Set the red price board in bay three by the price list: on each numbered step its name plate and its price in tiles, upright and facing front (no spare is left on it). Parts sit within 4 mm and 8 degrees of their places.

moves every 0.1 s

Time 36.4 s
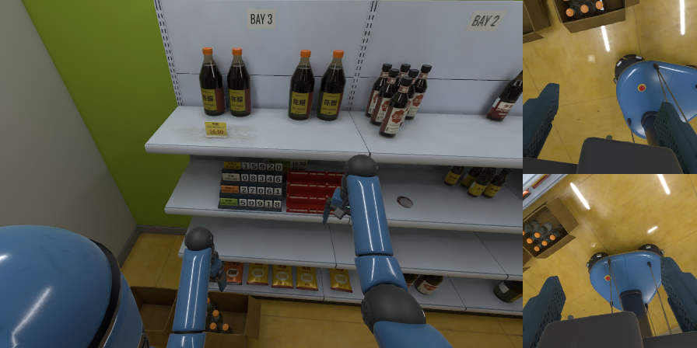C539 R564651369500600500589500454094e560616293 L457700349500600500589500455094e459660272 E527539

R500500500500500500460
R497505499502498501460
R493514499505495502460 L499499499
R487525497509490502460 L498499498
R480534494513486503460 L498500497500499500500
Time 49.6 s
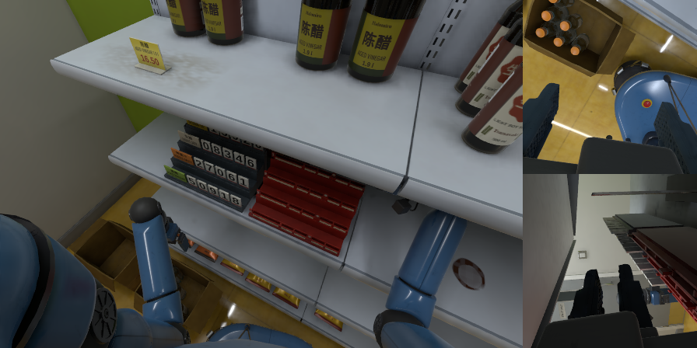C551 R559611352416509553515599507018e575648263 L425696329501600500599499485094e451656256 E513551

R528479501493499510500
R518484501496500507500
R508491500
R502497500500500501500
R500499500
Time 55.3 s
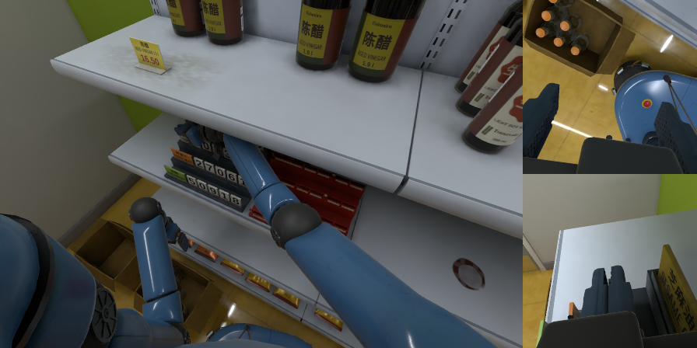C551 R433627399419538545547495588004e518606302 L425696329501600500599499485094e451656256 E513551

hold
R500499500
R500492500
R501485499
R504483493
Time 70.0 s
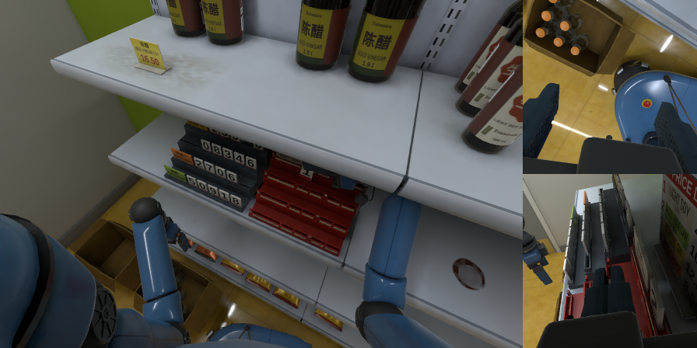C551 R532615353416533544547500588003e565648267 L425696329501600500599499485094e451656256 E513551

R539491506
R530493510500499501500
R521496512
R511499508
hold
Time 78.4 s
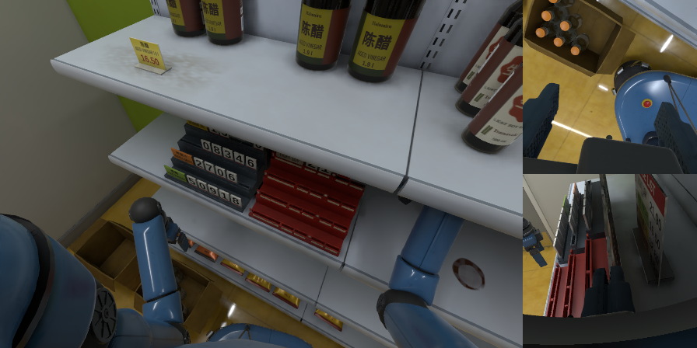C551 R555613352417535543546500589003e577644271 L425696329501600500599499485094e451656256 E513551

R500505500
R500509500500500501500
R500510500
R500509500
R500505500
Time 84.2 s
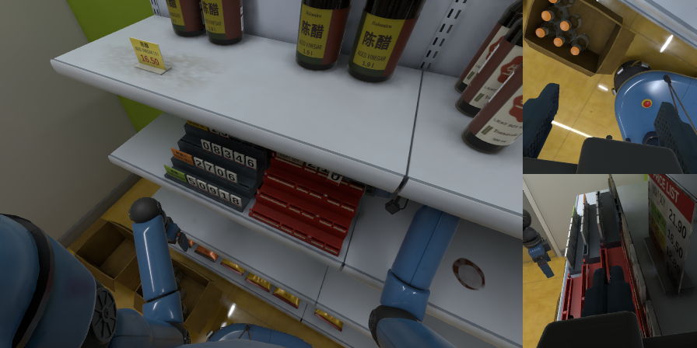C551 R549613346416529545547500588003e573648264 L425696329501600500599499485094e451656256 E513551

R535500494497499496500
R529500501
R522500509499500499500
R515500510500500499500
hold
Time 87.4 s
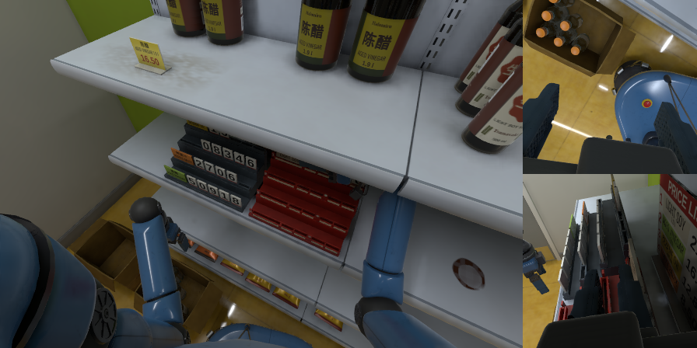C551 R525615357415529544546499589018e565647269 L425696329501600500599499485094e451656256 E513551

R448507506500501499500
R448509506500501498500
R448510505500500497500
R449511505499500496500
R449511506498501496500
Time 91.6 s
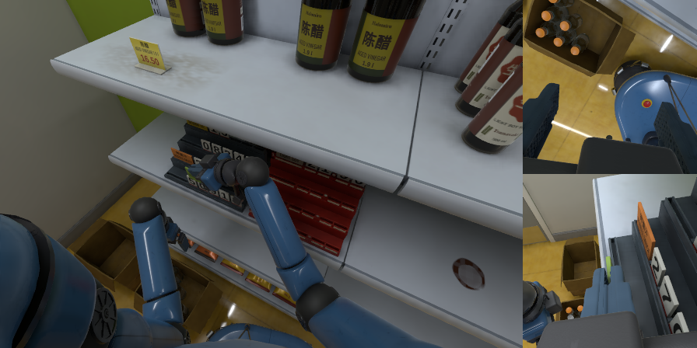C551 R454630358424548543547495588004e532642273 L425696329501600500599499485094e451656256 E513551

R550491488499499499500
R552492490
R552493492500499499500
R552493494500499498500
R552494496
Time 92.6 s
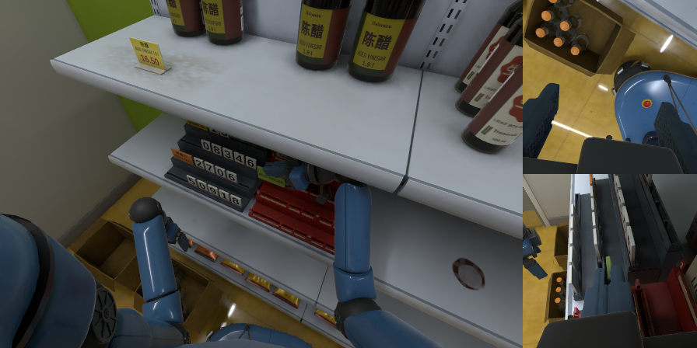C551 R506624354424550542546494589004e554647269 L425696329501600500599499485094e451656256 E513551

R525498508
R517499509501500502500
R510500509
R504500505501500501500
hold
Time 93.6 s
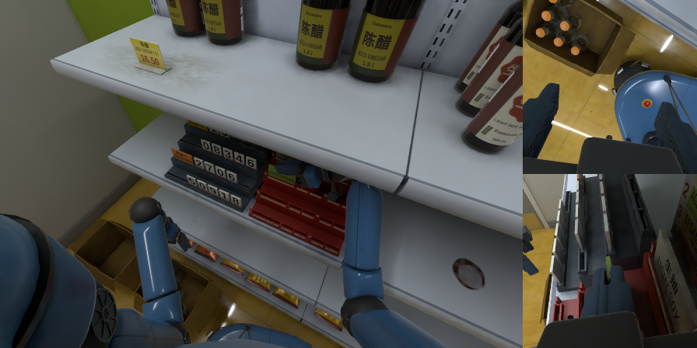C551 R513627358422547542545494589004e558647270 L425696329501600500599499485094e451656256 E513551

R500505500
hold
R500500500
hold
R500500500500500500515
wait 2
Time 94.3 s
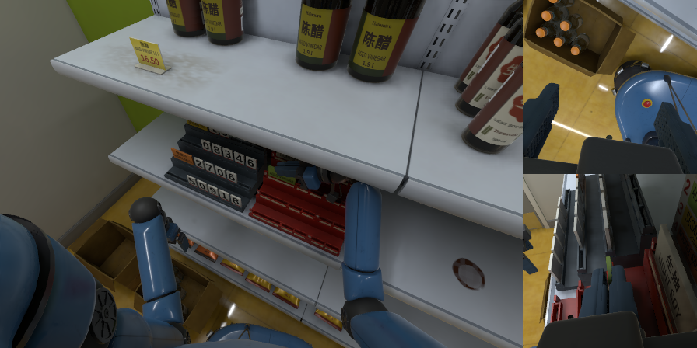C551 R513628358422547542545495589013e558648269 L425696329501600500599499485094e451656256 E513551

hold
R499498500
R494492502
R489486504499500500500
R482489503
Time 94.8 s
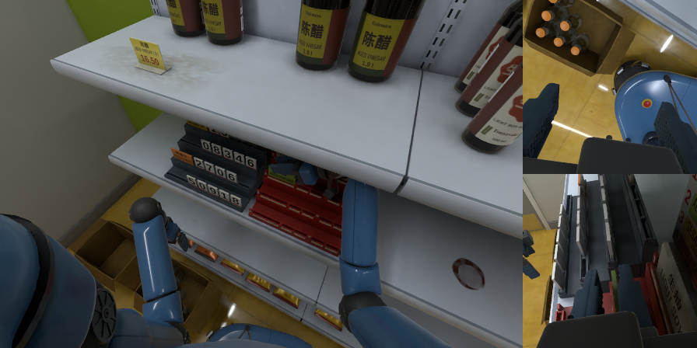C551 R509624359422547542545495589019e556646272 L425696329501600500599499485094e451656256 E513551

R475495500499500501500
R469503496499501501500
R465509493
R462515491499500500500
R462520490499500501500
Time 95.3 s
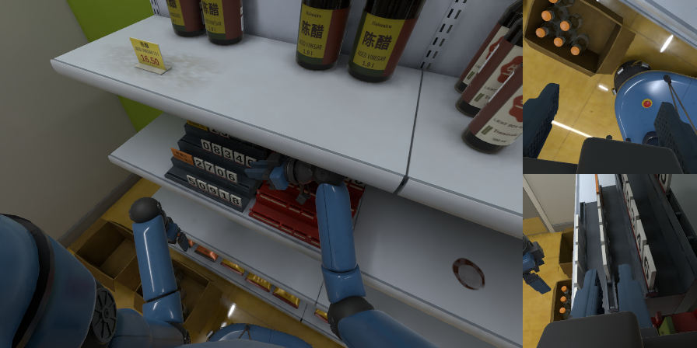C551 R491629356422548541546497589019e550647269 L425696329501600500599499485094e451656256 E513551

R462524490499500501500
R463525491499500501500
R467525492
R472524494
R479521498499500501500
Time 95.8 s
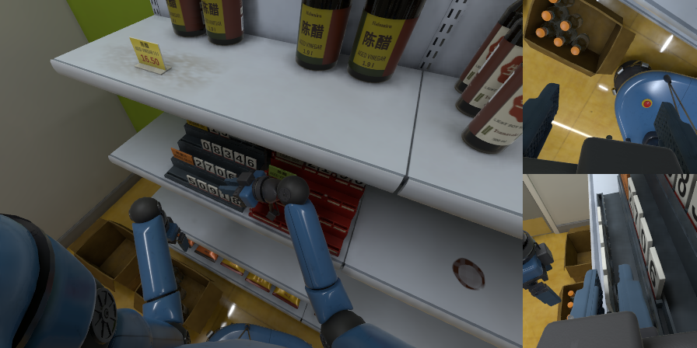C551 R473643352422547541546499589019e545650262 L425696329501600500599499485094e451656256 E513551

R485516501
R492509501
hold
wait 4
R501499500
hold
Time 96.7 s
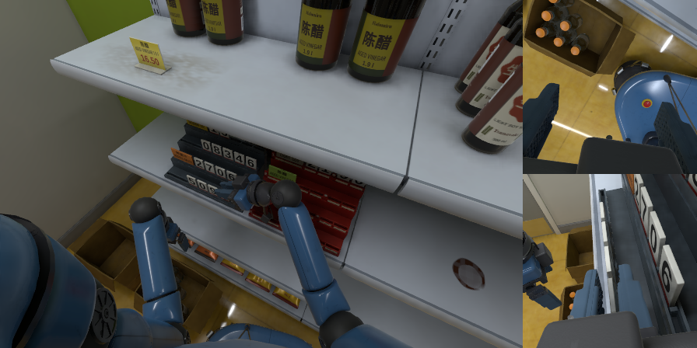C551 R470646353421547540546500589019e544650261 L425696329501600500599499485094e451656256 E513551

hold
hold
R500500500500500500481
hold
hold
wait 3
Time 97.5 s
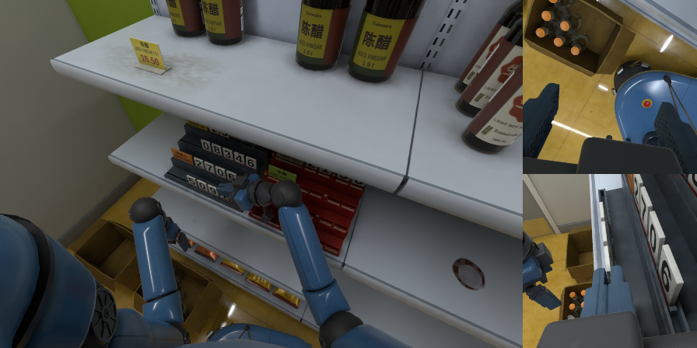C551 R470646353421547540546500589004e544650261 L425696329501600500599499485094e451656256 E513551

hold
hold
R500495500
R500488500
R503483501
R509482504
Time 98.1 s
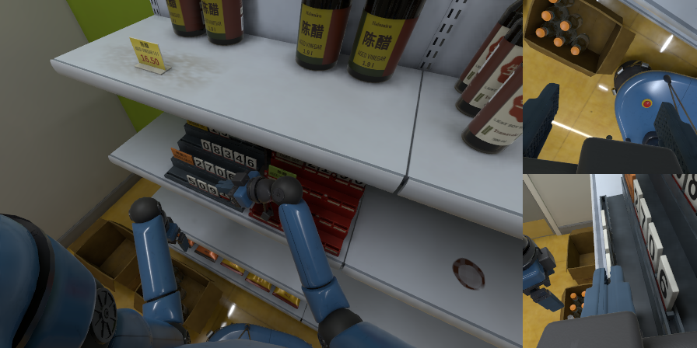C551 R470641353421547540546500589003e544649263 L425696329501600500599499485094e451656256 E513551

R517482504501500500500
R525482502
R531483498501500500500
R536484495
R540485494501500500500
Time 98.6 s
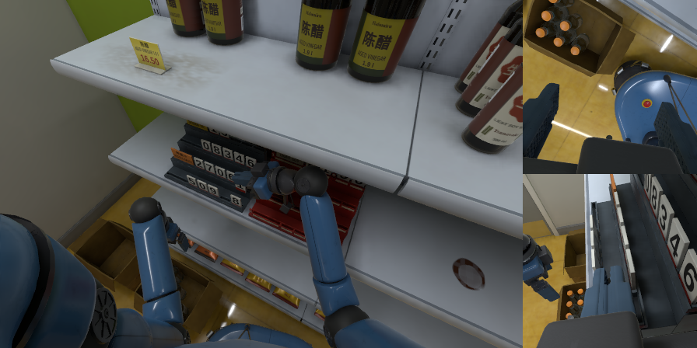C551 R485632353421546541546499589003e548649264 L425696329501600500599499485094e451656256 E513551

R543486493
R544488492501500499500
R545490492501499499500
R544491493501499500500
R543492495
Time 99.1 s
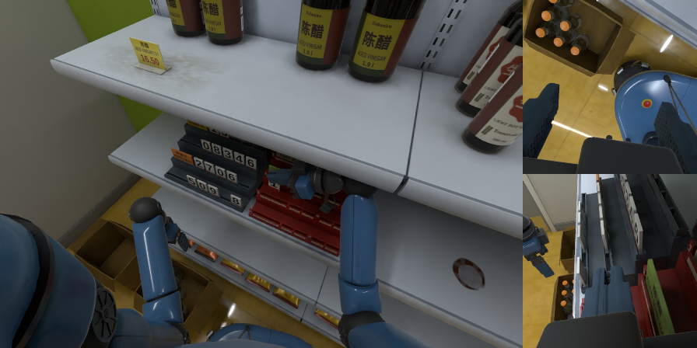C551 R509625349421546542545497589003e556650263 L425696329501600500599499485094e451656256 E513551

R539493497501500500500
R535495499
R529497502501500500500
R522498505501500501500
R514499505501500501500
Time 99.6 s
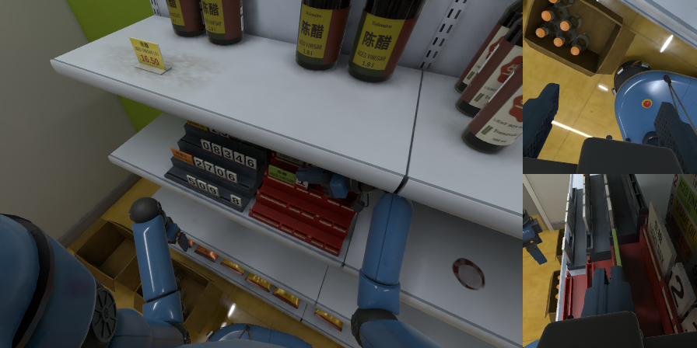C551 R527623349421544543545495589003e563649265 L425696329501600500599499485094e451656256 E513551

hold
hold
hold
hold
R500505501500500499500
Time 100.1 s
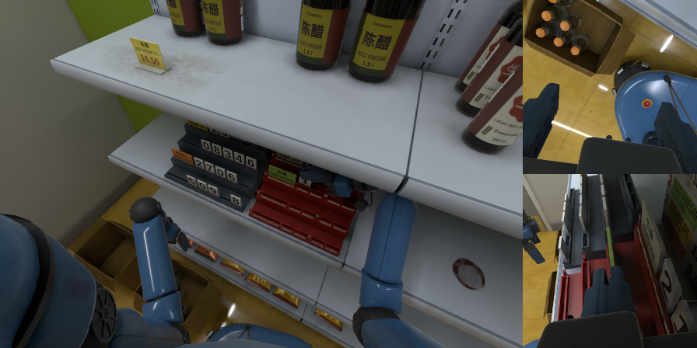C551 R528623350421544543545495589003e564649265 L425696329501600500599499485094e451656256 E513551

R499510501499500498500
R499511501499500498500
R499510500499500498500
R500506500
hold
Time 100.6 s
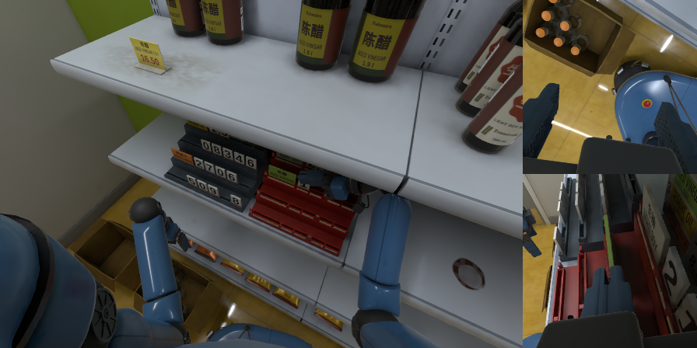C551 R528628350422547542545495589003e563650264 L425696329501600500599499485094e451656256 E513551

hold
R500500500500500500515
hold
hold
hold
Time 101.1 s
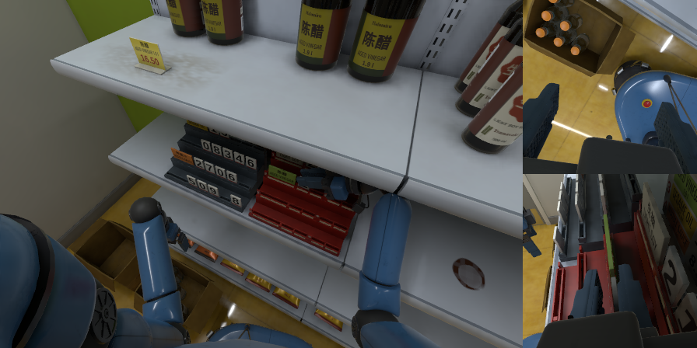C551 R528628350422547542545495589018e563650264 L425696329501600500599499485094e451656256 E513551

hold
hold
R497496501
R491491504501500501500
R483489508501500502500
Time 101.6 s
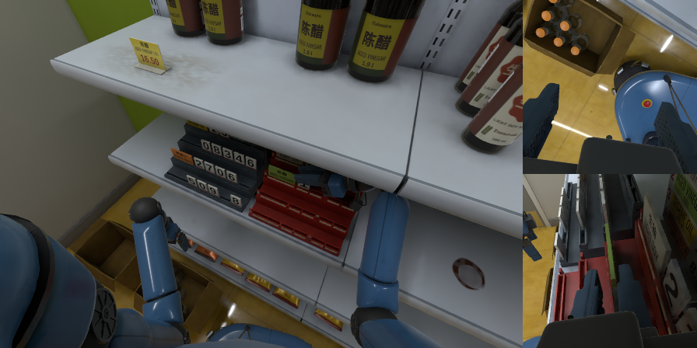C551 R525626352422546543545495589018e562649265 L425696329501600500599499485094e451656256 E513551

R475491511501500502500
R469494514
R465497517500501499500
R464500519499501498500
R463503519498501497500
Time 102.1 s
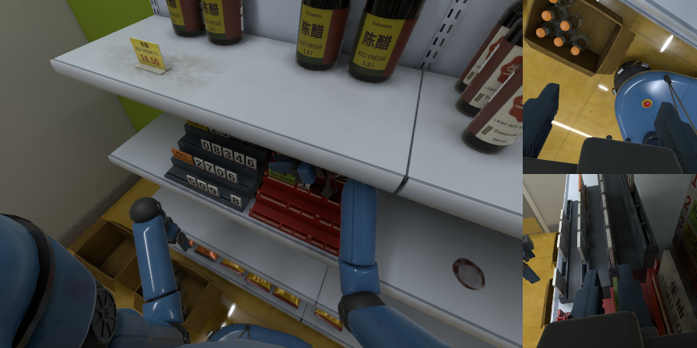C551 R507624361422547543546495589018e556646272 L425696329501600500599499485094e451656256 E513551

R463505519
R466506519499501498500
R471507516500501499500
R476507513501501501500
R485506508501500502500
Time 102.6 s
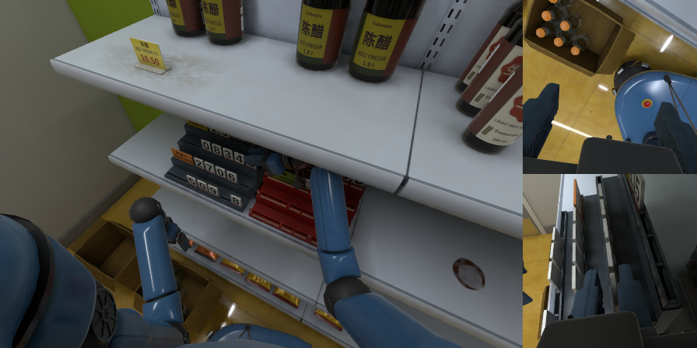C551 R491628369424548543547495588018e549642278 L425696329501600500599499485094e451656256 E513551

R494503503
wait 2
R501499500
hold
R500500500500500500481
R500500500
hold
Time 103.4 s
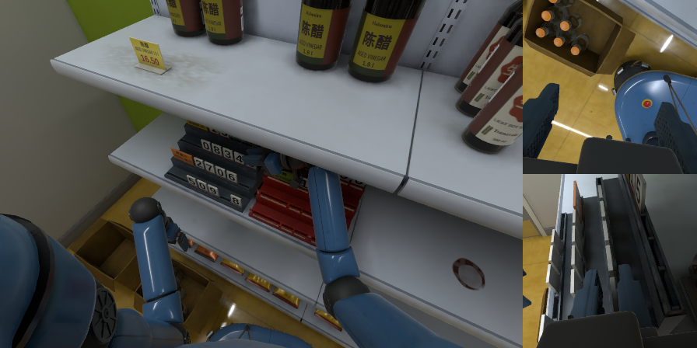C551 R490628370423547543546495588018e548642278 L425696329501600500599499485094e451656256 E513551

hold
hold
hold
R500498500
R500492500
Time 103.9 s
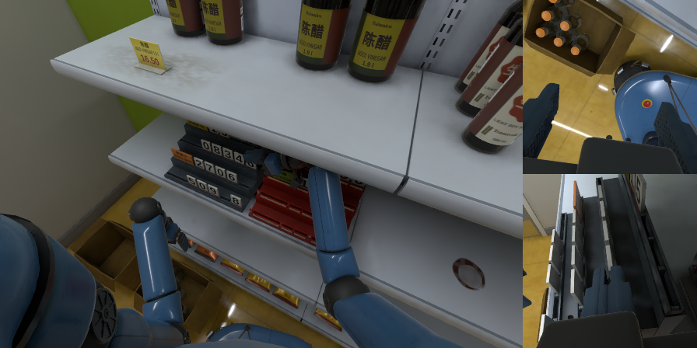C551 R490628370423547543546495588004e548642278 L425696329501600500599499485094e451656256 E513551

R501486499
R506486493501500501500
R513490486501500502500
R521493479501500502500
R527496475501500502500
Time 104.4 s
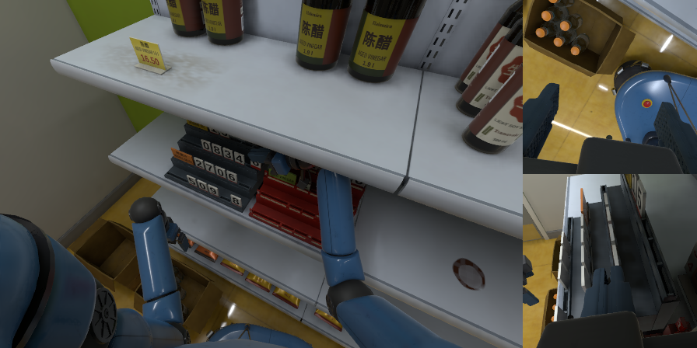C551 R496622364422545544547495588004e551644275 L425696329501600500599499485094e451656256 E513551

R532499472501499502500
R536501472
R539502472
R541503473
R541503476499499499500
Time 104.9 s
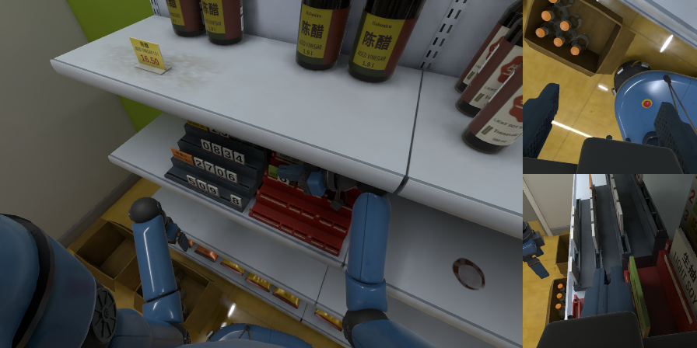C551 R516622349421543544547495588004e559650264 L425696329501600500599499485094e451656256 E513551

R539503480
R536502487499499498500
R533502494499499497500
R526501503
R519501510499500499500
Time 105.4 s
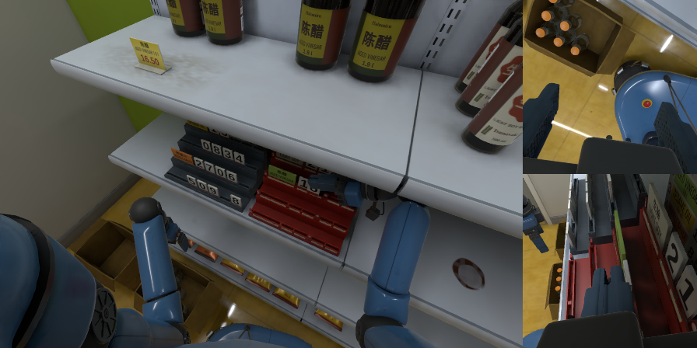C551 R534623344422546543545494589004e565650262 L425696329501600500599499485094e451656256 E513551

R510500508
hold
R500500500
hold
hold
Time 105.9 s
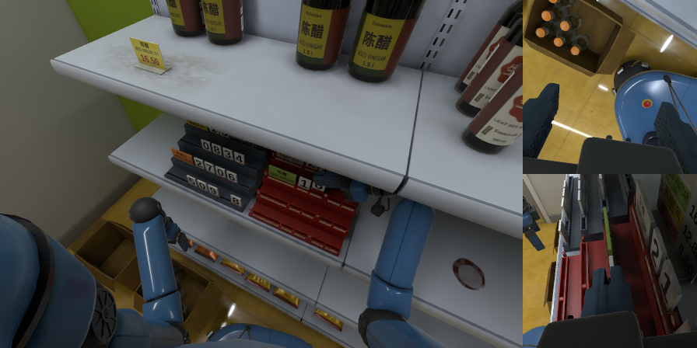C551 R537623346422547542545495589004e566649264 L425696329501600500599499485094e451656256 E513551

hold
hold
R500500501
hold
hold
hold
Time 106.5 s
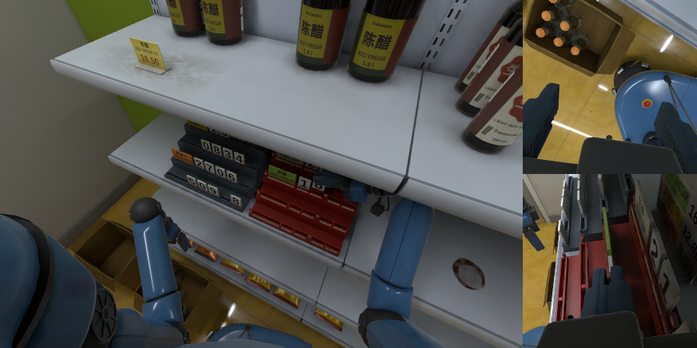C551 R537623346422547542545495589004e566649264 L425696329501600500599499485094e451656256 E513551

R500505499
R500510499
R500510500
R500508500
R500505500
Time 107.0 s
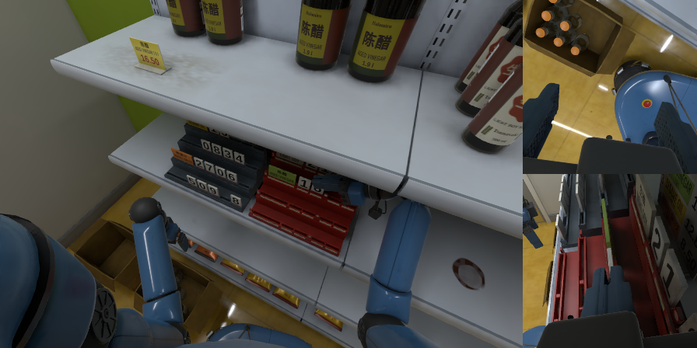C551 R537628346422547542545495589004e566650262 L425696329501600500599499485094e451656256 E513551

R500502500
hold
hold
R500500500500500500515
hold
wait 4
